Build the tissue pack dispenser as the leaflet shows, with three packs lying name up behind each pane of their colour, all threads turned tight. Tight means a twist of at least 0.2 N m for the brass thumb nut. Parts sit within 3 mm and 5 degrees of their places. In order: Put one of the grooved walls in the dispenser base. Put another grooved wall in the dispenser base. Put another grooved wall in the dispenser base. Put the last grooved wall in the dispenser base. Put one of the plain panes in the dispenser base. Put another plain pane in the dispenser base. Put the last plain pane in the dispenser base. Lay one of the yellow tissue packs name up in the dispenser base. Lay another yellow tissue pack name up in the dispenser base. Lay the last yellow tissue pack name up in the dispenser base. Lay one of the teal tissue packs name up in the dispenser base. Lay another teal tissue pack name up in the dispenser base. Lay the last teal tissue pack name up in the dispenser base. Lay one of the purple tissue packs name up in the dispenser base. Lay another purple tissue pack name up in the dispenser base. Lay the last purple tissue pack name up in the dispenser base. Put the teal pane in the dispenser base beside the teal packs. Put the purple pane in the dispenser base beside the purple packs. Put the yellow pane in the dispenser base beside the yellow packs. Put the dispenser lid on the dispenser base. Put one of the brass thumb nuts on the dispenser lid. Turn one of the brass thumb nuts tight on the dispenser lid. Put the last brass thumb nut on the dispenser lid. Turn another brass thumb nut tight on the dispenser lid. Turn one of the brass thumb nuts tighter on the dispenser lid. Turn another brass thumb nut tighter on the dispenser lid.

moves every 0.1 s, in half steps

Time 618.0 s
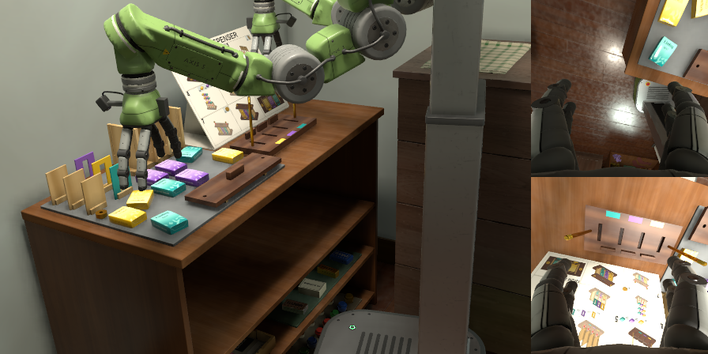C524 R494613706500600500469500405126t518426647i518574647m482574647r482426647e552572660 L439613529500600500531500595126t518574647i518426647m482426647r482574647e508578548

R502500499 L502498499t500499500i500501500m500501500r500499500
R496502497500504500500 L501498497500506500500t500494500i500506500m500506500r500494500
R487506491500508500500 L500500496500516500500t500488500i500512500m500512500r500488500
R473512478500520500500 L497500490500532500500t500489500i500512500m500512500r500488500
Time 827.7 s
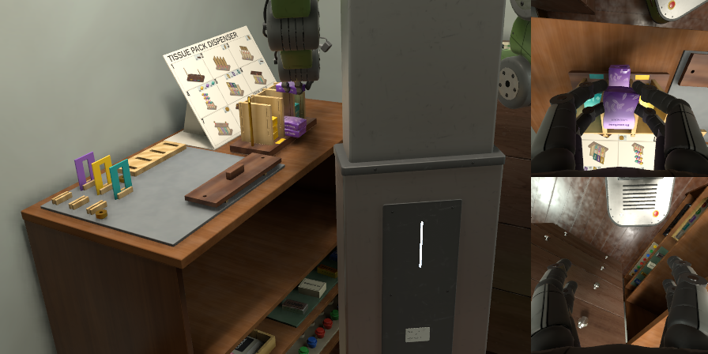C524 R593629612500600500400500498126t518426647i518574647m482574647r482426647e616586541 L514625685492600504450499414033t518525647i518476647m482474647r482526647e513587610

hold
hold
Le500470487
hold
Le500468487
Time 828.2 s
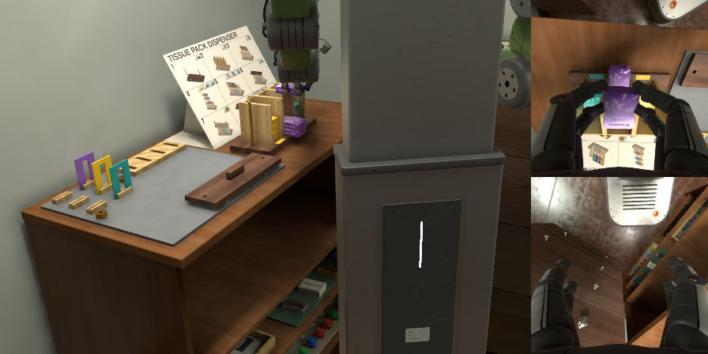C524 R592629612500600500400500498126t518426647i518574647m482574647r482426647e616586541 L514625685492600504449500414033t518525647i518476647m482474647r482526647e512588610

hold
hold
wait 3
L499498498500498500500
L499502498500496500500
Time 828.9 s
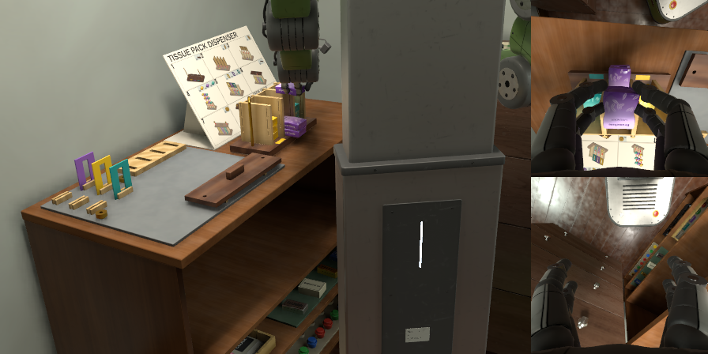C524 R592628612500600500400500498126t518426647i518574647m482574647r482426647e616586541 L514625685492600504450500413033t518525647i518476647m482474647r482526647e512588610

L499510498502496499500
L499522498
L499542498
L499560498
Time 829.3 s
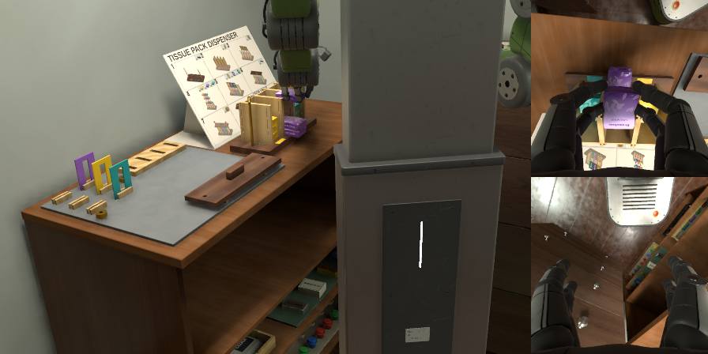C524 R592628612500600500400500498126t518426647i518574647m482574647r482426647e616586541 L514632685492600505451500413033t518525647i518476647m482474647r482526647e512590609

L499568498
L499562498
L501546497
L500528496
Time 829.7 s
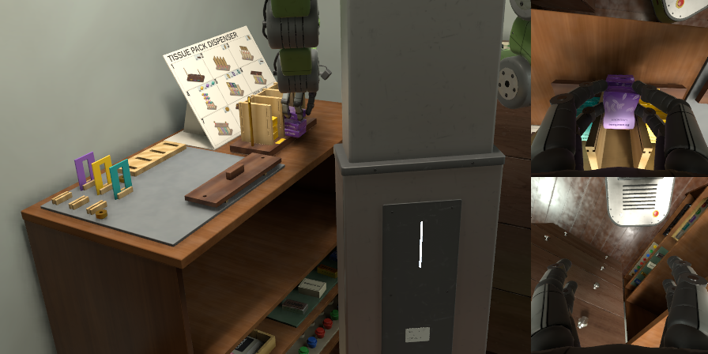C524 R592628612500600500400500498126t518426647i518574647m482574647r482426647e616586541 L514644685492600505451500413033t518525647i518476647m482474647r482526647e512593607

L499512498
hold
L499498498
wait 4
Lt500503500i500497500m500499500r500501500
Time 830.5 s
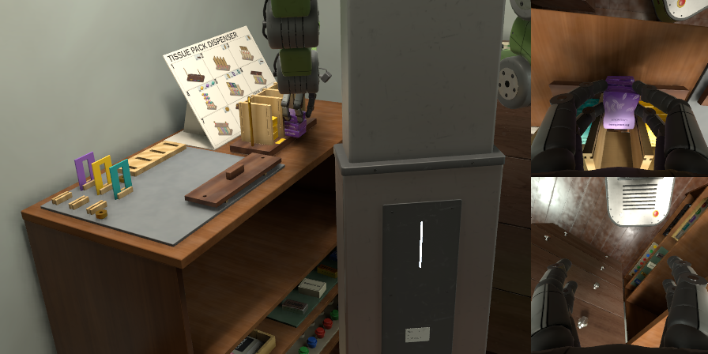C524 R592628612500600500400500498126t518426647i518574647m482574647r482426647e616586541 L514645685492600505451501413033t518525647i518476647m482474647r482526647e512593606

Lt500509500i500491500m500493500r500507500
Lt500512500i500487500m500489500r500511500
Lt500510500i500489500m500489500r500510499
Lm500493500
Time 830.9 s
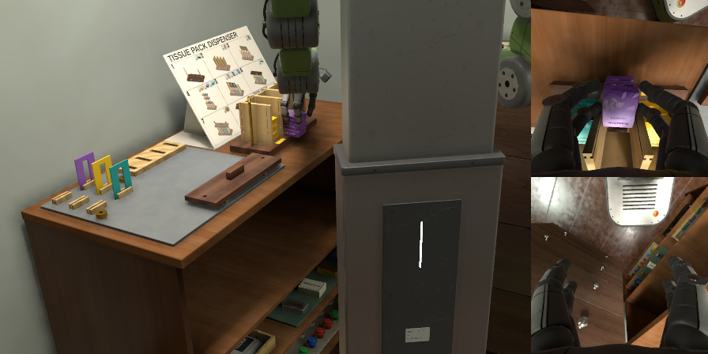C524 R592628612500600500400500498126t518426647i518574647m482574647r482426647e616586541 L514645685492600505451501413055t518536647i518465647m482465647r482535647e512593606

Lm500497500
Lr500501500
hold
L499488498
L501474497
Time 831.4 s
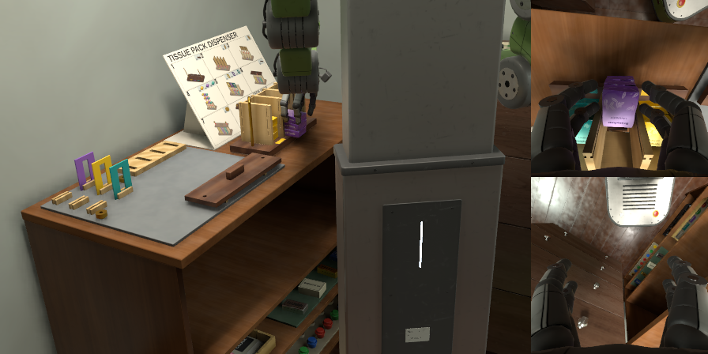C524 R592628612500600500400500498126t518426647i518574647m482574647r482426647e616586541 L514644685492600505451501413059t518538647i518462647m482462647r482538646e512593606

L506466490504496503500
L516468479506490504500
L533484459509482504500
L544508445513472507500
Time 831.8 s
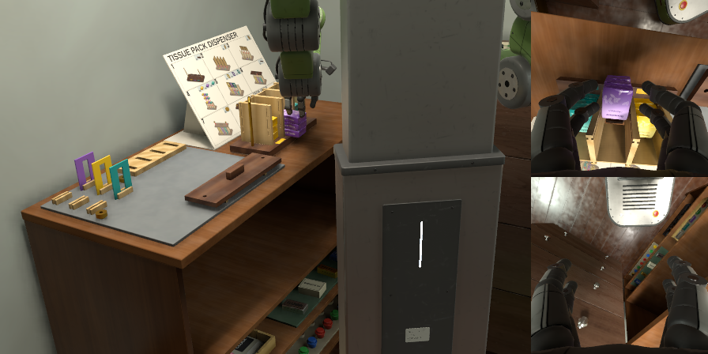C524 R592628612500600500400500498126t518426647i518574647m482574647r482426647e616586541 L517638681490599509458503410059t518538647i518462647m482462647r482538646e514595602

L539536440513462509500
L525558447512458510500
L508572462511464508500
L496574479507472505500
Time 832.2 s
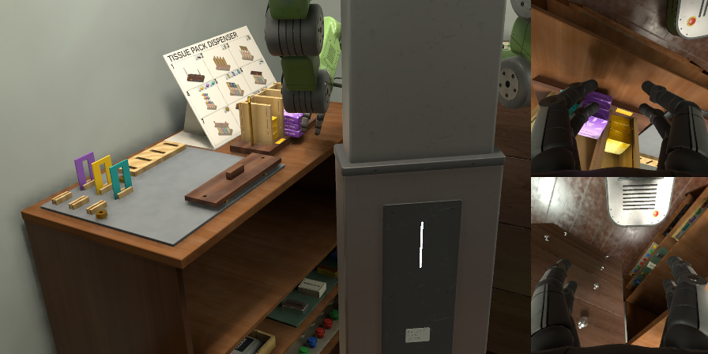C524 R593628612500600500400500498126t518426647i518574647m482574647r482426647e616586541 L523649671480597513483510402059t518538647i518462647m482462647r482538646e515600590

L492558493504484503500
L496536500
L497518499
hold
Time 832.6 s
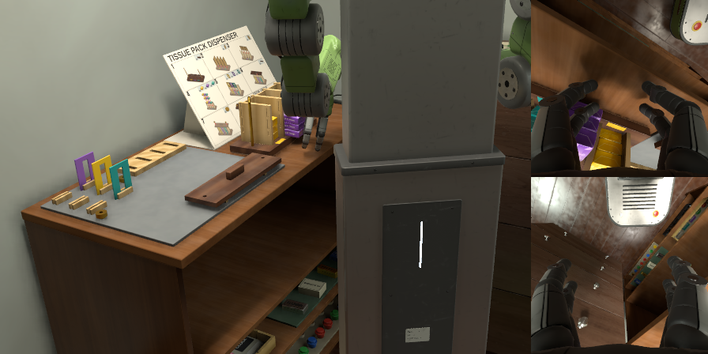C524 R592629612500600500400500498126t518426647i518574647m482574647r482426647e616586541 L522658670477597513490511401059t518538647i518462647m482462647r482538646e515601588

hold
hold
L490498503
L479498511
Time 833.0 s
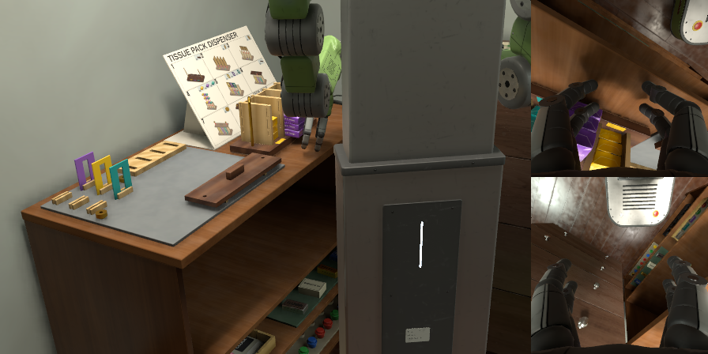C524 R592628612500600500400500498126t518426647i518574647m482574647r482426647e616586541 L521658671477597513489511401059t518538647i518462647m482462647r482538646e515601588

L465498520
L456498524
L454498525
L460498522
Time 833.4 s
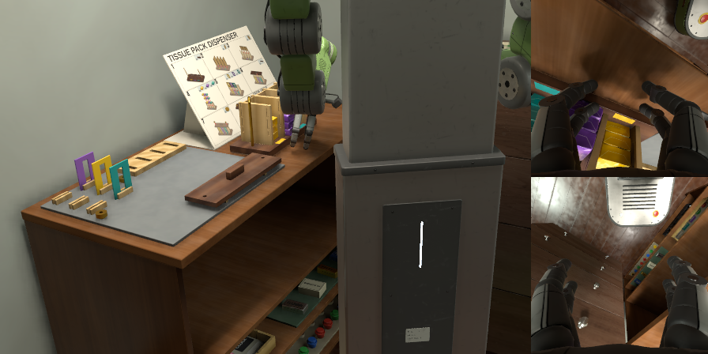C524 R592628612500600500400500498126t518426647i518574647m482574647r482426647e616586541 L514658675478597513489511401059t518538647i518462647m482462647r482538646e513600591

L470498517
L480498510
L490498503
hold
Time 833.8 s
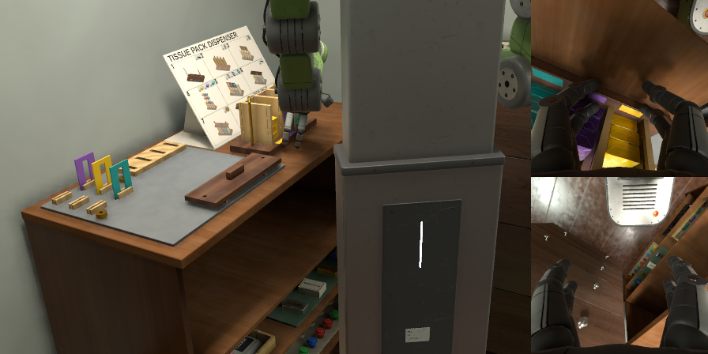C524 R592628612500600500400500498126t518426647i518574647m482574647r482426647e616586541 L508658678478597513489511401059t518538647i518462647m482462647r482538646e512600594

hold
hold
hold
L512500492t500494500i500506500m500506500r500494500
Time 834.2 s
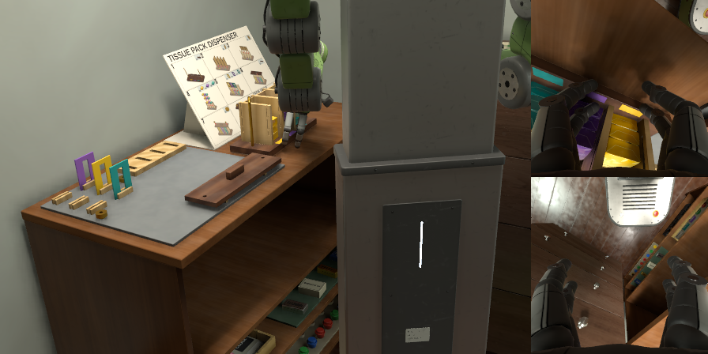C524 R592629612500600500400500498126t518426647i518574647m482574647r482426647e616586541 L508658678478597513489511401059t518538647i518462647m482462647r482538646e512600594

L524498481500502500500t500489500i500511500m500511500r500489500
L532494471499514498500t500488500i500512500m500512500r500488500
L529488463498532496500t500488500i500513500m500512500r500488500
L514482460498552496500t500488500i500513500m500513500r500488500
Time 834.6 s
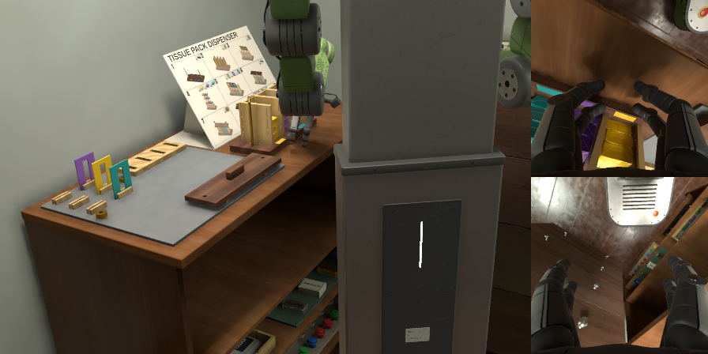C524 R592629612500600500400500498126t518426647i518574647m482574647r482426647e616586541 L514657673480597515479510403035t518525647i518474647m482474647r482527647e513601588

L496476460496564496500t500495500i500506500m500506500r500490500
L478476460494570496500t500495500i500505500m500506500r500495500
L466476463494570496500t500497499i500504499m500503499r500498499
L451478464495570498500t500495499i500507498m500506498r500496499
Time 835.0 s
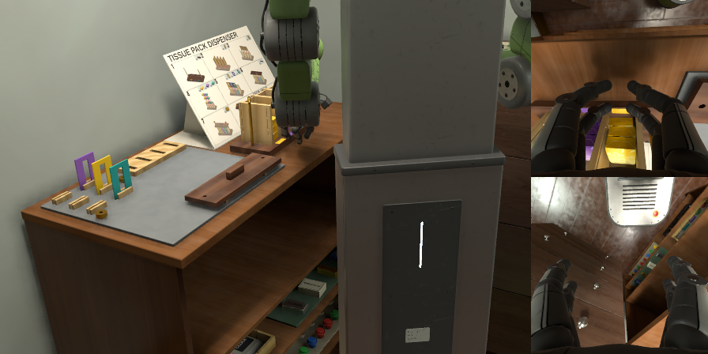C524 R592628612500600500400500498126t518426647i518574647m482574647r482426647e616586541 L511652665491598519436509424019t518517647i518482647m482482647r482518646e510603578

L440478465495568498500t500499500i500501500m500501500r500499500
L427478465494566501500t500501500
L417478468494564501500m500499501
L408482468494560501500t500501500i500499500
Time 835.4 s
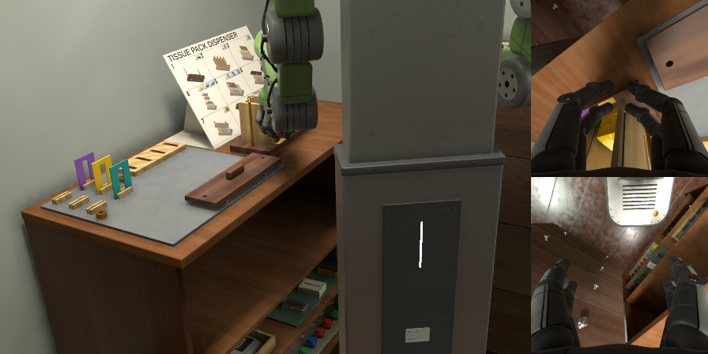C524 R592628612500600500400500498126t518426647i518574647m482574647r482426647e616586541 L499648659500598518410508456016t518516646i518484647m482483647r482517646e507603573

L403484468495554503500
L400484469495550503500
L397484468495548503500
L395484468496544504500
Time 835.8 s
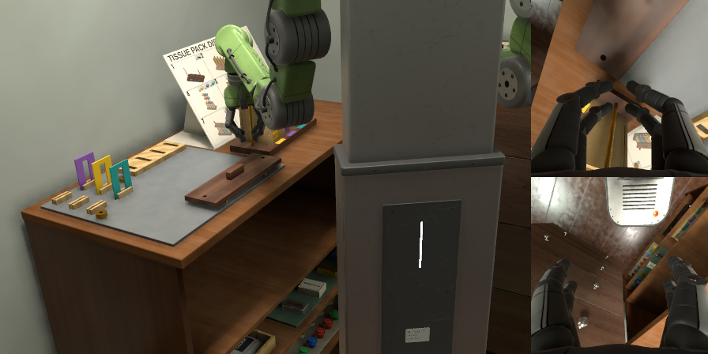C524 R592628612500600500400500498126t518426647i518574647m482574647r482426647e616586541 L476644651506599513400507498017t518517646i518484647m482483647r482517646e503601575

L395486468496540504500
L395486465496536504500
L395486463496534504500
L396484462496530504500
